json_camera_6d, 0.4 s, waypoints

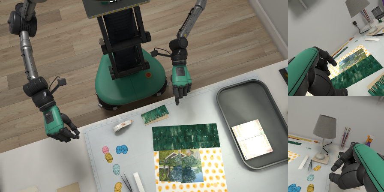R -252 143 831, 51 55 66, 12 71 -69, 0, tips 15 37 124, 17 56 126, 6 43 75, -10 40 66, -22 39 60. L 137 5 961, 3 78 62, -5 -62 78, 38, tips 15 -11 124, 15 -83 125, 6 -44 74, -10 -41 66, -21 -39 59. Camera 1048, 0 -33 -94
{"right": {"position": [-0.252, 0.143, 0.831], "rotation": [0.849, -0.437, -0.298, 0.122, 0.710, -0.694], "gripper": 0.000, "thumb": [0.015, 0.037, 0.124], "index": [0.017, 0.056, 0.126], "middle": [0.006, 0.043, 0.075], "ring": [-0.010, 0.040, 0.066], "little": [-0.022, 0.039, 0.060]}, "left": {"position": [0.137, 0.005, 0.961], "rotation": [-0.998, 0.054, -0.023, -0.051, -0.620, 0.783], "gripper": 0.038, "thumb": [0.015, -0.011, 0.124], "index": [0.015, -0.083, 0.125], "middle": [0.006, -0.044, 0.074], "ring": [-0.010, -0.041, 0.066], "little": [-0.021, -0.039, 0.059]}}

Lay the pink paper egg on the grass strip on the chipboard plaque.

{"right": {"position": [-0.228, 0.173, 0.876], "rotation": [0.915, -0.403, -0.016, 0.289, 0.683, -0.671], "gripper": 0.000, "thumb": [0.015, 0.037, 0.124], "index": [0.017, 0.056, 0.126], "middle": [0.006, 0.043, 0.075], "ring": [-0.010, 0.040, 0.065], "little": [-0.021, 0.039, 0.060]}, "left": {"position": [0.152, 0.002, 0.960], "rotation": [-1.000, 0.007, -0.005, -0.008, -0.617, 0.787], "gripper": 0.038, "thumb": [0.015, -0.011, 0.125], "index": [0.015, -0.083, 0.125], "middle": [0.006, -0.044, 0.074], "ring": [-0.010, -0.041, 0.066], "little": [-0.021, -0.039, 0.059]}}
